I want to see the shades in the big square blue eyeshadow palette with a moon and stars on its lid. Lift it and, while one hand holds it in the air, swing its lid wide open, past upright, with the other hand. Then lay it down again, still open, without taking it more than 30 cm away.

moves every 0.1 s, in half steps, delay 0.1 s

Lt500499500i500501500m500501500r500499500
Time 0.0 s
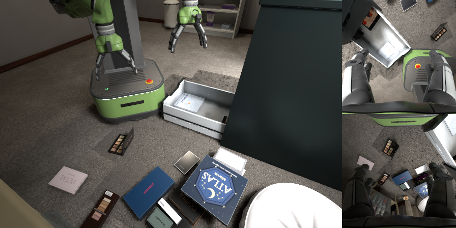C543 R441581397500600500596500529126t518426647i518574647m482574647r482426647e386525451 L514567427500600500404500471126t518574647i518426647m482426647r482574647e471515490

R502504486496484501500 L504508489497504497500t500494500i500506500m500506500r500494500
R505510464487460500500 L508524467492508493500t500488500i500512500m500512500r500488500
R508514448483444501500 L515534452488512490500t500489500i500512500m500512500r500488500
R509514444481440500500 L519534447487514488500t500491500i500511500m500511500r500489500
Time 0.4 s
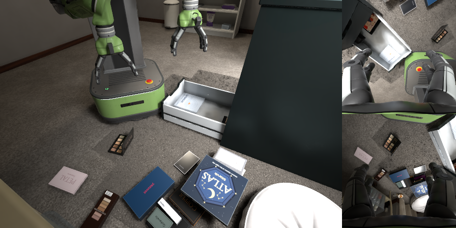C543 R442583391500600494586503550126t518426647i518574647m482574647r482426647e388525449 L516571421503600496403502475110t518563647i518437647m482437647r482563647e472517488

R511512445480438502500 L522532448486516483500t500494500i500511500m500511500r500489500
R511510445480438504500 L524530449485518481500t500495500i500511500m500511500r500489500
R513508445477438506500 L524526449486520479500t500495500i500511500m500511500r500489500
R513506445477438506500 L526524449486520477500t500493500i500511500m500511500r500489500
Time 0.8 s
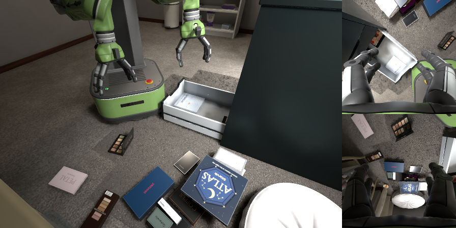C543 R445585379503598481556514582126t518426647i518574647m482574647r482426647e390525447 L521578410514598486402512487089t518555647i518450647m482450647r482550647e474520485

R515506446477440507500 L525520453488522477500t500492500i500511500m500511500r500489500
R517504445476440509500 L524516455488522477500t500491500i500512500m500512500r500488500
R517504447476440509500 L522512457490522478500t500491500i500511500m500511500r500489500
R517500447476442511500 L519512458491522476500t500491500i500505500m500505500r500495500
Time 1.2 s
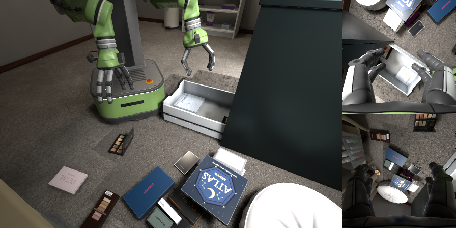C543 R448587368507595469521529594126t518426647i518574647m482574647r482426647e391525445 L526581401524594477403525499068t518546647i518462647m482462647r482538647e475522484

R516500448475442513500 L517508459491524476500t500492500i500504500m500504500r500496500
R520496448475442513500 L516506461491524476500t500494500i500501500m500501500r500499500
R520496450472444514500 L514504462493524477500t500491498i500517496m500517496r500483496
R520494450470444516500 L512502462493524477500t500498500i500501500m500501500r500499500
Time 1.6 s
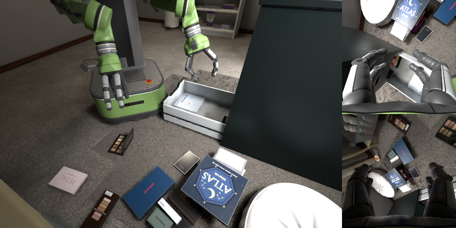C543 R452586357513590458479544587126t518426647i518574647m482574647r482426647e393524442 L530583392534588467409540513053t518536647i518467647m482467647r482533647e475523482

R519492452469444518500 L507500463492524479500t500494499i500506499m500506499r500494499
R519490452469446520500 L505500464492524479500t500499500i500493501m500493501r500507501
R521490454469448520500 L503498463494524477500
R520488456468448522500 L502498465494522477500t500501501
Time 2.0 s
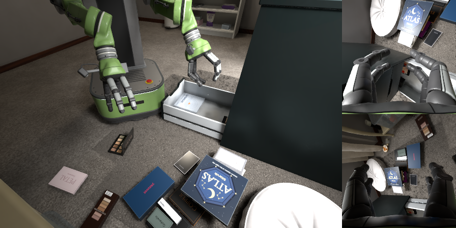C543 R457585345521581445438555557126t518426647i518574647m482574647r482426647e395523438 L532583383542580456422556527045t518531646i518470646m482470646r482530646e476524481

R520486456466448523500 L501496465494524477500
R520484456466450523500 L496496467494524479500
R519482458463452524500 L494494467494524479500
R519480458463454524500 L492492466494524479500
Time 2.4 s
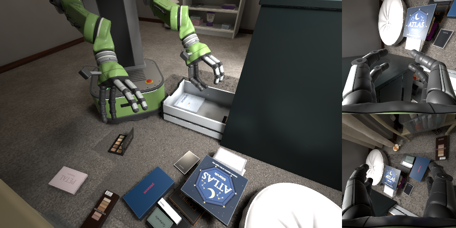C543 R461581335530571436415550517126t518426647i518574647m482574647r482426647e397522435 L532582375545571446436568536048t518532647i518468646m482468646r482532646e476525480

R518480462463456526500 L489494467496524480500
R518476462460458527500 L487494469496524480500
R517476465458460529500 L485494468496524480500
R517472465458462529500 L482492469494524479500
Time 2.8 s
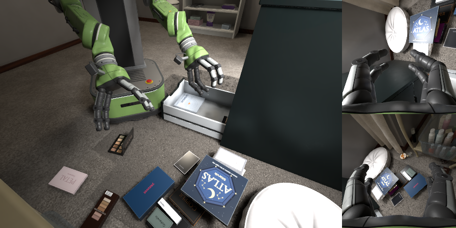C543 R466577327537559428408531477126t518426647i518574647m482574647r482426647e398521432 L530581368544563436454577544048t518532647i518468646m482468646r482532646e476525479

R513474471460466527500 L481492473496524480500
R512476474465472525500 L482494478497520484500
R508480481473478519500 L485494481495516488500
R504486487481484513500 L489496488497512491500
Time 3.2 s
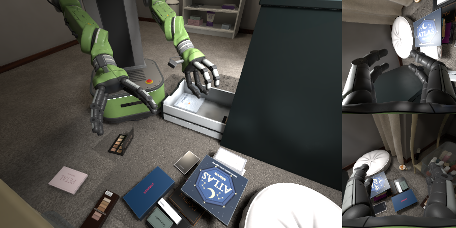C543 R468572321543549424411508455126t518426647i518574647m482574647r482426647e399520430 L526580363542556429469583547048t518532647i518468646m482468646r482532646e476525478

R502490492487492507500 L494498494
L496498499
hold
R499498502500500500500
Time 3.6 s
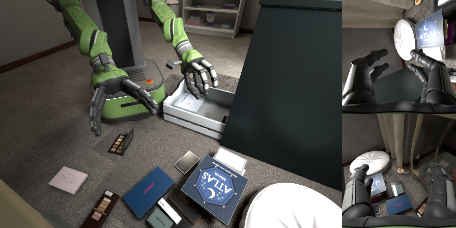C543 R469571320544545423413500450126t518426647i518574647m482574647r482426647e399520429 L525580362541554427473584547048t518532647i518468646m482468646r482532646e476525478

hold
L500498500
hold
hold
hold
L499496502
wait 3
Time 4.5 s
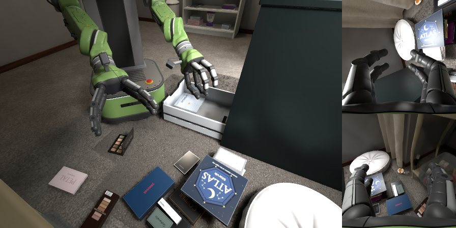C543 R469571320544545423413500450126t518426647i518574647m482574647r482426647e399520429 L525579362541554427473584547048t518532647i518468646m482468646r482532646e476525478

R499500502 L498500499
R499506502e500510500 L498506499e501510498
R499514502e500520500 L500516500e500520500
R497524501e500528500 L499524502e500528500
R500530500e501532498 L500530500e500534500
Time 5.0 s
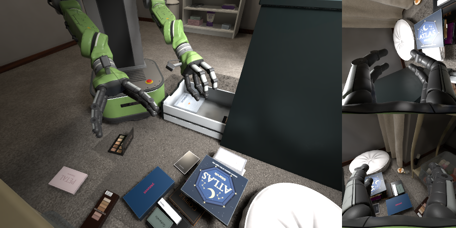C543 R469574320544545423413500450126t518426647i518574647m482574647r482426647e399523429 L525583362541554427473584547048t518532647i518468646m482468646r482532646e476529478

R500538500e501540498 L499540502e500542500
R500546500e501546498 L500546500e501546498
R499552502e501548496 L499552502e501548498
R499556502e501546496 L498556499e501548496
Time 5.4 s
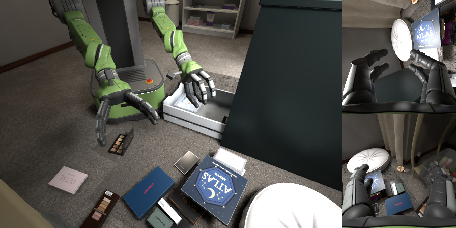C543 R469582320544545423413500450126t518426647i518574647m482574647r482426647e399530429 L525591362541554427473584547048t518532647i518468646m482468646r482532646e476535478

R499552502e501546496 L499554502e501548498
R498548499e501546496 L499548502e501548498
R498546499e501546498 L499544502e500546500
R499544502e500546500 L500544500e501546498
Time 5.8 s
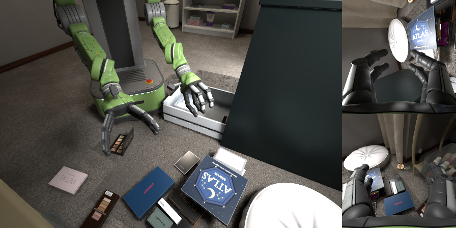C543 R469593320544545423413500450126t518426647i518574647m482574647r482426647e399539429 L525602362541554427473584547048t518532647i518468646m482468646r482532646e476545478

R499544502e500546500 L500544500e501546498
R499546502e501546498 L500544500e501546498
R500546500e501546498 L497546501e500546500
R499544502e500548500 L497544501e500548500
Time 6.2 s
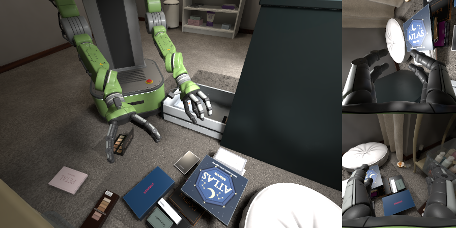C543 R469603320544545423413500450126t518426647i518574647m482574647r482426647e399549429 L525612362541554427473584547048t518532647i518468646m482468646r482532646e476555478

R499542502e500546500 L500542500e500548500
R500544500e501546498 L500544500e501546498
R500546500e501546498 L500546500e501546498
R498546499e501546498 L499548502e500548500
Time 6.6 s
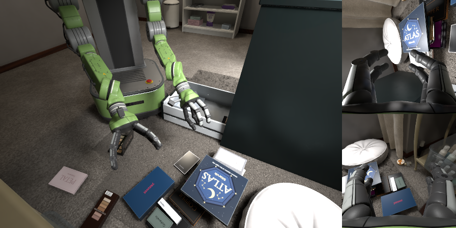C543 R469614320544545423413500450126t518426647i518574647m482574647r482426647e399561428 L525623362541555427473584547048t518532647i518468646m482468646r482532646e476567478

R497542501e500546500 L500542500e500548500
R499542502e500546500 L500542500e500546500
R500544500e500546500 L500542500e500544500
R500546500e501546498 L499546502e500546500
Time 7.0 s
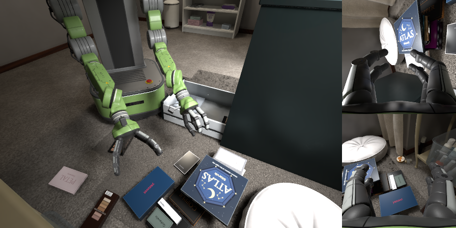C543 R469624320544545423413500450126t518426647i518574647m482574647r482426647e399571429 L525632362541554427473584547048t518532647i518468646m482468646r482532646e476577478

R500544500e501546498 L499546502e500546500
R499544502e500546500 L500544500e500546500
R500544500e500546500 L500544500e500546500
R500544500e500546500 L500544500e500546500
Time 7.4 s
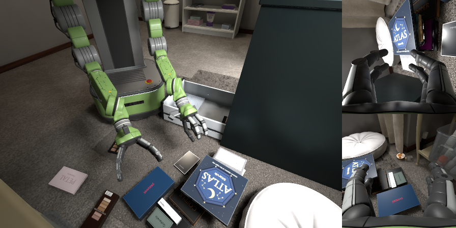C543 R469633320544545423413500450126t518426647i518574647m482574647r482426647e399581429 L525642362541554427473584547048t518532647i518468646m482468646r482532646e476587478

R500544500e501546498 L499546502e500546500
R499544502e500546500 L500544500e500546500
R500542500e500546500 L500540500e500546500
R500536500e497546501 L500534500e499546502
